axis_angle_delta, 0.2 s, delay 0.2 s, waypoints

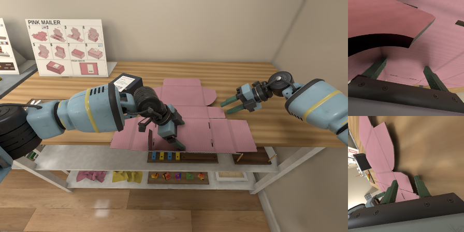R 654 -234 35, 16 70 -70, -9 -69 -71, 44. L 522 -30 20, 7 -51 -85, 100 -2 9, 99. Base. Head 0 47. Camera 201 0 467, 68 0 -73, 0 -100 0

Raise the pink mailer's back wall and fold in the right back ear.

right position: 0.2 2.1 0.0; rotation: -0.85 0.41 -0.33 0.2
left position: -0.4 0.0 -0.8; rotation: 0.15 -0.99 -0.02 4.2; gripper: 10.0
base: 0.0 0.0 0.0
head: -0.8 -0.7
